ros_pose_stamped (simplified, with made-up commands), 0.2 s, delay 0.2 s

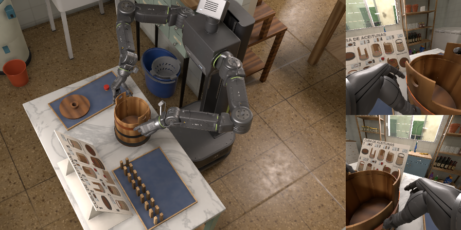R 566 14 171, 0 54 -84, 100 1 1, 56, tips 22 -5 105, 15 89 104, 5 37 62, -8 34 55, -18 32 50. L 560 208 168, 3 -55 -84, -100 -3 -1, 51, tips 16 7 103, 17 -76 107, 5 -36 63, -9 -34 55, -18 -33 50. Base. Camera 1010 1063 1637, -34 -47 -82, -85 52 6
right_pose: {position: {x: 0.5656, y: 0.0137, z: 0.1709}, orientation: {x: -0.674, y: -0.682, z: -0.203, w: 0.198}}
right_gripper: {position: 0.0558}
right_thumb: {thumb_x: 0.0223, thumb_y: -0.0054, thumb_z: 0.1046}
right_index: {index_x: 0.0147, index_y: 0.0890, index_z: 0.1039}
right_middle: {middle_x: 0.0050, middle_y: 0.0369, middle_z: 0.0623}
right_ring: {ring_x: -0.0084, ring_y: 0.0339, ring_z: 0.0551}
right_little: {little_x: -0.0177, little_y: 0.0323, little_z: 0.0496}
left_pose: {position: {x: 0.5597, y: 0.2082, z: 0.1677}, orientation: {x: 0.688, y: -0.667, z: 0.209, w: 0.194}}
left_gripper: {position: 0.0508}
left_thumb: {thumb_x: 0.0161, thumb_y: 0.0070, thumb_z: 0.1029}
left_index: {index_x: 0.0166, index_y: -0.0765, index_z: 0.1069}
left_middle: {middle_x: 0.0052, middle_y: -0.0363, middle_z: 0.0626}
left_ring: {ring_x: -0.0086, ring_y: -0.0339, ring_z: 0.0553}
left_little: {little_x: -0.0180, little_y: -0.0327, little_z: 0.0501}
base: {forward: 0.0000, left: 0.0000, turn_left: 0.000}

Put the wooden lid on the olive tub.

right_pose: {position: {x: 0.6065, y: -0.0300, z: 0.1946}, orientation: {x: -0.688, y: -0.663, z: -0.255, w: 0.146}}
right_gripper: {position: 0.0604}
right_thumb: {thumb_x: 0.0130, thumb_y: -0.0100, thumb_z: 0.1035}
right_index: {index_x: 0.0128, index_y: 0.0894, index_z: 0.1038}
right_middle: {middle_x: 0.0050, middle_y: 0.0369, middle_z: 0.0622}
right_ring: {ring_x: -0.0085, ring_y: 0.0340, ring_z: 0.0553}
right_little: {little_x: -0.0174, little_y: 0.0323, little_z: 0.0496}
left_pose: {position: {x: 0.5334, y: 0.2435, z: 0.2502}, orientation: {x: 0.701, y: -0.659, z: 0.203, w: 0.185}}
left_gripper: {position: 0.0599}
left_thumb: {thumb_x: 0.0131, thumb_y: 0.0100, thumb_z: 0.1029}
left_index: {index_x: 0.0137, index_y: -0.0879, index_z: 0.1039}
left_middle: {middle_x: 0.0053, middle_y: -0.0364, middle_z: 0.0627}
left_ring: {ring_x: -0.0086, ring_y: -0.0340, ring_z: 0.0548}
left_little: {little_x: -0.0173, little_y: -0.0325, little_z: 0.0494}
base: {forward: 0.0001, left: -0.0001, turn_left: 0.000}
